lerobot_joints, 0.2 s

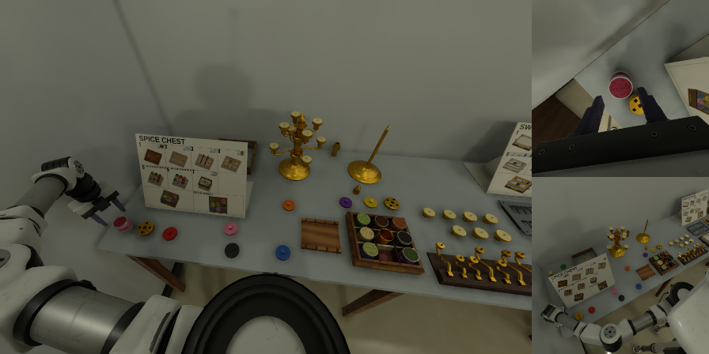R joints -84 95 111 61 74 75 146, 608 535 95, -1 -1 -100, 87 -50 0, 56. Torso joints 687. Base. Head 0 48. Camera 249 0 696, 67 0 -74, 0 -100 0
{"j1.pos": -83.8, "j2.pos": 95.3, "j3.pos": 111.5, "j4.pos": 61.1, "j5.pos": 74.2, "j6.pos": 74.8, "j7.pos": 145.8, "grip.pos": 50, "t1.pos": 686.7, "forward.pos": 0.0, "left.pos": 0.0, "turn_left.pos": 0.0, "pan.pos": 0.0, "tilt.pos": 48.1}

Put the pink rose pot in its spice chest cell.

{"j1.pos": -83.7, "j2.pos": 94.9, "j3.pos": 111.8, "j4.pos": 61.0, "j5.pos": 74.8, "j6.pos": 74.1, "j7.pos": 145.6, "grip.pos": 50, "t1.pos": 686.7, "forward.pos": 0.0, "left.pos": 0.0, "turn_left.pos": 0.0, "pan.pos": 0.1, "tilt.pos": 48.2}
